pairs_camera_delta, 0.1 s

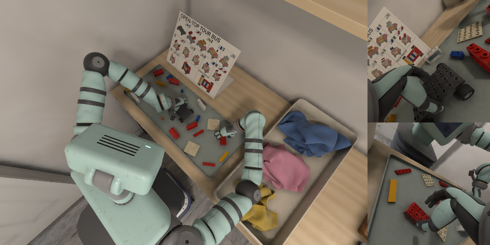R 204 75 878, 4 39 92, -100 6 2, 41, tips 12 12 104, 20 66 105, 5 66 105. L -18 -76 966, 5 39 92, -72 65 -24, 58, tips 13 -2 104, 20 -73 105, 6 -73 105. Base. Camera 897, -4 -39 -92

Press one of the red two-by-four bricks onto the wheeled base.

R: position x=+0 y=+0 z=+0 grip=+1 thumb thumb_x=+0 thumb_y=+0 thumb_z=+0 index index_x=+0 index_y=+0 index_z=+0 middle middle_x=+0 middle_y=+0 middle_z=+0 | L: position x=+0 y=+0 z=+2 rotation rx=+0.0 ry=+0.1 rz=+0.1 grip=-15 thumb thumb_x=+0 thumb_y=-18 thumb_z=+0 index index_x=-1 index_y=+9 index_z=+0 middle middle_x=+0 middle_y=+8 middle_z=-1
